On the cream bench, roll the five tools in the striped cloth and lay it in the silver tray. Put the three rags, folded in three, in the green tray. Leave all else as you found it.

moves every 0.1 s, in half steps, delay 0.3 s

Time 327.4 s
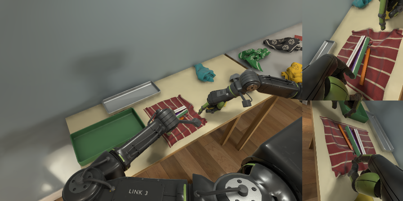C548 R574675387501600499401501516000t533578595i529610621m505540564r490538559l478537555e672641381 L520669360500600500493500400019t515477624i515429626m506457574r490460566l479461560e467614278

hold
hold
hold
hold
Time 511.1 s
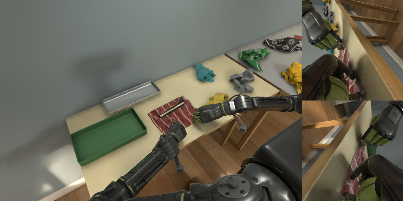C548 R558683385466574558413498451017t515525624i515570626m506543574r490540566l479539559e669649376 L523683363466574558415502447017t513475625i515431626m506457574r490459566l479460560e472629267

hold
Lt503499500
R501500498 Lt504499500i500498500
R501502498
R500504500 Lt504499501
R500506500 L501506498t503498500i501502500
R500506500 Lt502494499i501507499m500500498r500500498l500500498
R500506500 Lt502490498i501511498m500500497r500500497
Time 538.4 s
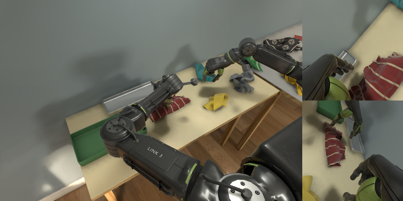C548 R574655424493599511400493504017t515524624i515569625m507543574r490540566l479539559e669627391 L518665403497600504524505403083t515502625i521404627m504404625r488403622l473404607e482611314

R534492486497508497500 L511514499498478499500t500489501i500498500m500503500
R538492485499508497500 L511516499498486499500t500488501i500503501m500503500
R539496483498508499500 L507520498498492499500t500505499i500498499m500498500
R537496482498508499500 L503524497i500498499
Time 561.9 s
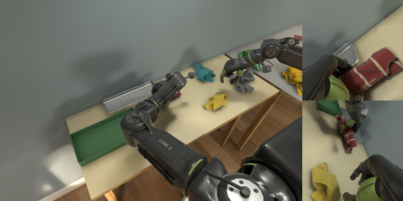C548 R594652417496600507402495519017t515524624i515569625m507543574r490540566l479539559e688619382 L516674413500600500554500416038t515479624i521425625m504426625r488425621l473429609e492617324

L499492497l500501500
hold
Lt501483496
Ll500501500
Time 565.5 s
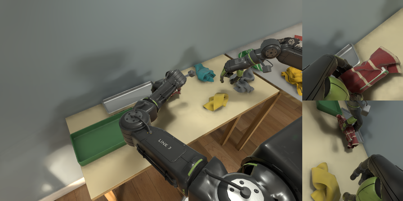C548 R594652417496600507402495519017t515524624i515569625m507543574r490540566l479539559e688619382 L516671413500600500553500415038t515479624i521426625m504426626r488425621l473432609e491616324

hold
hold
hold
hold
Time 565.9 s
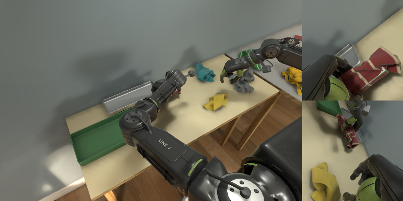C548 R594652417496600507402495519017t515524624i515569625m507543574r490540566l479539559e688619382 L516671413500600500553500415038t515479624i521426625m504426626r488425621l473432609e491616324

hold
hold
hold
hold
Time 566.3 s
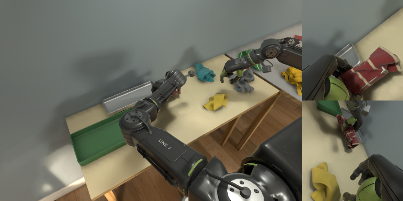C548 R594652417496600507402495519017t515524624i515569625m507543574r490540566l479539559e688619382 L516671413500600500553500415038t515479624i521426625m504426626r488425621l473432609e491616324

hold
hold
hold
hold
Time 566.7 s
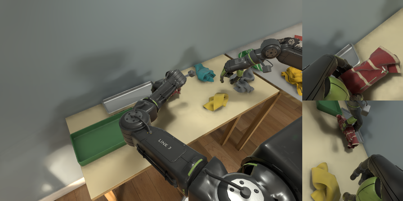C548 R594652417496600507402495519017t515524624i515569625m507543574r490540566l479539559e688619382 L516671413500600500553500415038t515479624i521426625m504426626r488425621l473432609e491616324

hold
hold
hold
hold
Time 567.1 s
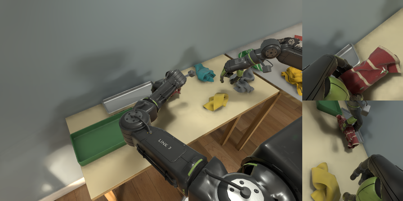C548 R594652417496600507402495519017t515524624i515569625m507543574r490540566l479539559e688619382 L516671413500600500553500415038t515479624i521426625m504426626r488425621l473432609e491616324

hold
hold
hold
hold
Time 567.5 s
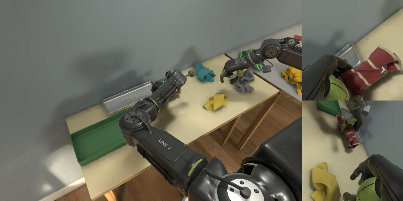C548 R594652417496600507402495519017t515524624i515569625m507543574r490540566l479539559e688619382 L516671413500600500553500415038t515479624i521426625m504426626r488425621l473432609e491616324

hold
hold
hold
hold
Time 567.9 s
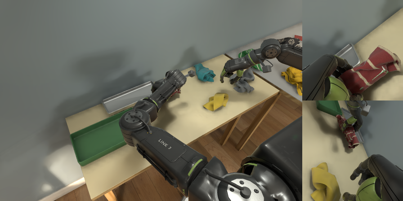C548 R594652417496600507402495519017t515524624i515569625m507543574r490540566l479539559e688619382 L516671413500600500553500415038t515479624i521426625m504426626r488425621l473432609e491616324

hold
hold
hold
hold
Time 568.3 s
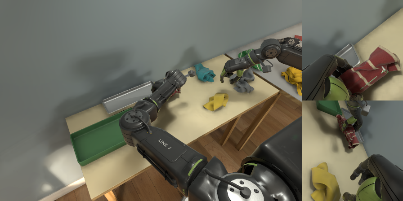C548 R594652417496600507402495519017t515524624i515569625m507543574r490540566l479539559e688619382 L516671413500600500553500415038t515479624i521426625m504426626r488425621l473432609e491616324

hold
hold
hold
hold
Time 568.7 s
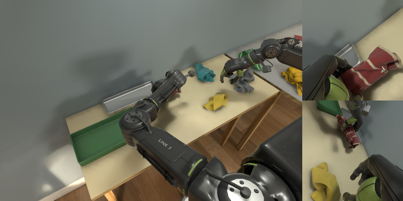C548 R594652417496600507402495519017t515524624i515569625m507543574r490540566l479539559e688619382 L516671413500600500553500415038t515479624i521426625m504426626r488425621l473432609e491616324

hold
hold
L496498499
L491498501t501484497i500510499l500499500
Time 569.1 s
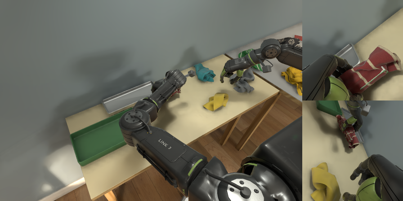C548 R594652417496600507402495519017t515524624i515569625m507543574r490540566l479539559e688619382 L516671413500600500553500415038t515479624i521426625m504426626r488426621l473432609e491616324

L486498506500502500500t501486497i500509499
L481500509m500505499
L478500510t501487498l500501500
L476502511501502498500
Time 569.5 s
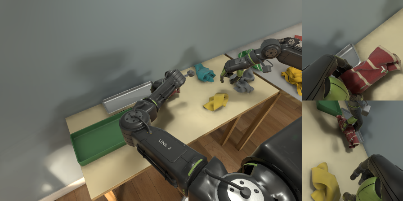C548 R594652417496600507402495519017t515524624i515569625m507543574r490540566l479539559e688619382 L515671413500600500553500415038t515479624i521426625m504426626r488426621l473431609e491616324

L473500512
L471500512500500500500e504490508
L473498512e506492508
L472496514504500501500
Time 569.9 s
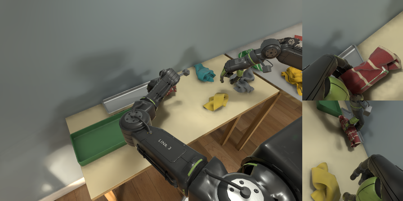C548 R594652417496600507402495519017t515524624i515569625m507543574r490540566l479539559e688619382 L510672416500600500551500414038t515479624i521426625m504426626r488426621l473432609e491616324

L472498514504500501500
L471498512503500503500
L472498508503500503500
L474498504504500501500
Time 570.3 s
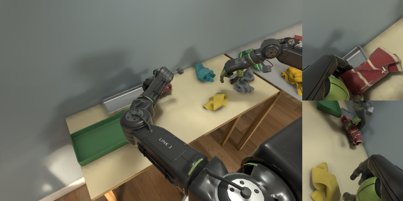C548 R594652417496600507402495519017t515524624i515569625m507543574r490540566l479539559e688619382 L504672420500600501551501414038t515479625i521426625m504426626r488426621l473432609e492615325

L471498499504500501500
L470496495504500501500
L467496492
L468498490503500503500
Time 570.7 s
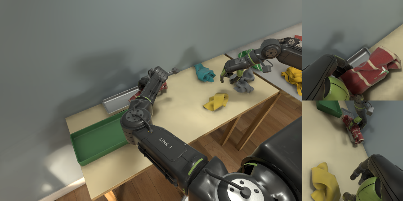C548 R594652417496600507402495519017t515524624i515569625m507543574r490540566l479539559e688619382 L498673422499600503551503414038t515479625i521426625m504426626r488426621l473432609e492615325

L468498490
L468496490502500501500
L468498488502500501500
L468500488504500501500
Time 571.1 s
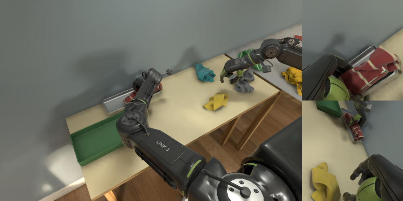C548 R594652417496600507402495519017t515524624i515569625m507543574r490540566l479539559e688619382 L491673421497600505551506414038t515479625i521426625m504426626r488426621l473432609e490615322

L468500488504500501500e487496488
L470502488503500503500
L471504491503500503500
L475508494504500501500
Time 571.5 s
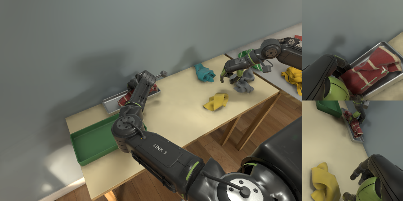C548 R594652417496600507402495519017t515524624i515569625m507543574r490540566l479539559e688619382 L484673419496600507551508414038t515479625i521426625m504426626r488426621l473432609e487616319

L475514499504498501500
L478518504504500501500
L483516507504500501500
L489512509
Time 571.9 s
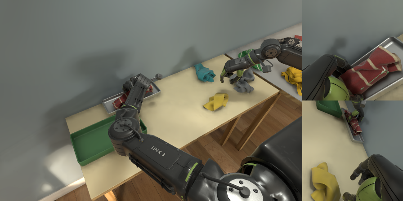C548 R594652417496600507402495519017t515524624i515569625m507543574r490540566l479539559e688619382 L478674418495599509551510414038t515479625i521426626m504426626r488426621l473432609e485616317

L494508506501500503500
L497504503501500503500
L497502501502500501500
hold
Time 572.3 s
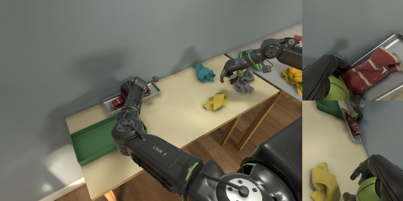C548 R594652417496600507402495519017t515524624i515569625m507543574r490540566l479539559e688619382 L474679420494599511551512415038t515479625i521426626m504426626r488426621l473432609e487618318

hold
hold
hold
hold
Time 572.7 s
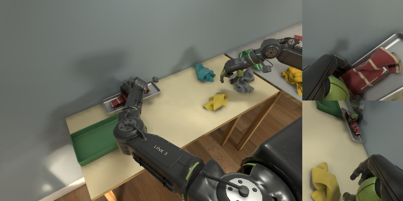C548 R594652417496600507402495519017t515524624i515569625m507543574r490540566l479539559e688619382 L474679421493599511551513415038t515479625i521426626m504427626r488426621l473432609e488619319

L499500497
L499502497
L501504498
L499496497
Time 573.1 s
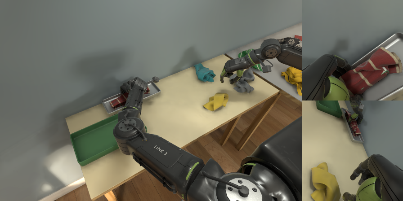C548 R594652417496600507402495519017t515524624i515569625m507543574r490540566l479539559e688619382 L474679421493599511551513415038t515479625i521426626m504427626r488426621l473432609e488619319

L499496496
hold
L501498498
hold
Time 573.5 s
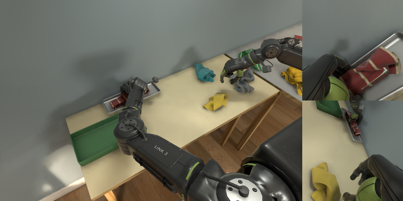C548 R594652417496600507402495519017t515524624i515569625m507543574r490540566l479539559e688619382 L474680421493599511551513415038t515479625i521426626m504426626r488426621l473432609e488619319

hold
hold
hold
hold
